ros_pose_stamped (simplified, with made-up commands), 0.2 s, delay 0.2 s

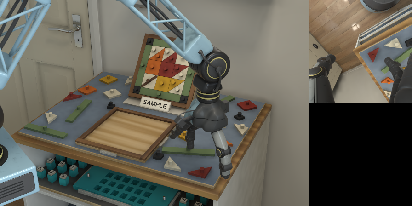R 599 -271 120, 1 -1 -100, 8 100 -1, 137, tips 0 -82 176, 30 125 157, 0 79 179, -30 125 157. Base. Camera -130 -1101 864, 49 73 -47, 82 -57 -2
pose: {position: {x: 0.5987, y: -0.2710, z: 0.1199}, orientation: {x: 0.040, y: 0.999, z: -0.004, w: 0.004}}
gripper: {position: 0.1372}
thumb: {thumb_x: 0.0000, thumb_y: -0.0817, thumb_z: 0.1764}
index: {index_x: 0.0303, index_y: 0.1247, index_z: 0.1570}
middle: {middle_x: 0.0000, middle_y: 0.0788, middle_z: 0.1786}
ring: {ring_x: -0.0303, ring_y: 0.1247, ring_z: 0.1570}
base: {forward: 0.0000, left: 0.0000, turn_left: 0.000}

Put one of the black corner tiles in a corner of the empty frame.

pose: {position: {x: 0.5945, y: -0.2268, z: 0.1123}, orientation: {x: 0.116, y: 0.993, z: -0.002, w: 0.006}}
gripper: {position: 0.1125}
thumb: {thumb_x: 0.0000, thumb_y: -0.0709, thumb_z: 0.1755}
index: {index_x: 0.0303, index_y: 0.1246, index_z: 0.1571}
middle: {middle_x: 0.0000, middle_y: 0.0624, middle_z: 0.1775}
ring: {ring_x: -0.0303, ring_y: 0.1246, ring_z: 0.1571}
